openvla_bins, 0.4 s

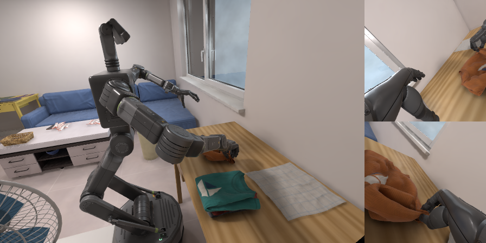R 257 189 925, 23 81 54, 61 -56 56, 0, tips 15 38 125, 22 52 126, 4 53 126, -12 48 122, -28 49 109. L 65 -135 1253, 47 85 22, -83 35 43, 96, tips 15 12 123, 21 -106 124, 4 -106 125, -13 -107 122, -29 -104 102. Base. Camera 1362, -7 -92 -39

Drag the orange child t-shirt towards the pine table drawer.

130 132 128 125 127 130 0 127 118 133 129 137 132 127 136 130 127 134 129 126 134 129 128 128 128 128 128 128 255 128 128 128 128 128 128 128 128 128 128 128 128 128 128 128 128 128 128
